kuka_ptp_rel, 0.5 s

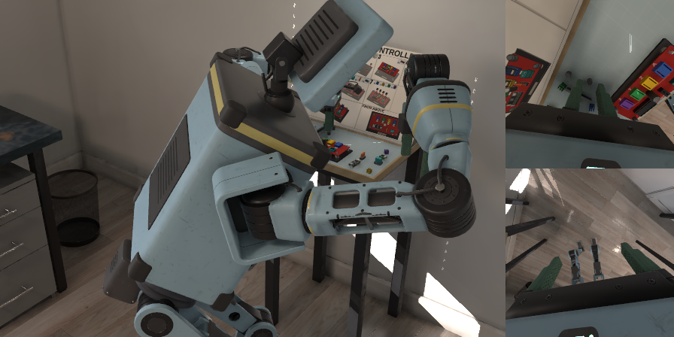R joints 134 31 -65 109 -67 115 -95, 411 -132 1102, 0 0 -100, 0 -100 0, 110. L joints -30 89 57 94 89 -86 -23, 405 598 855, 0 0 -100, -45 -90 0, 26. Torso joints 356. Base. Camera -87 -1296 1757, 11 87 -48, 99 -12 0

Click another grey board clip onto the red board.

L: PTP_REL {A1 -0.73, A2 0.16, A3 -1.16, A4 -0.06, A5 0.03, A6 1.79, A7 0.09}
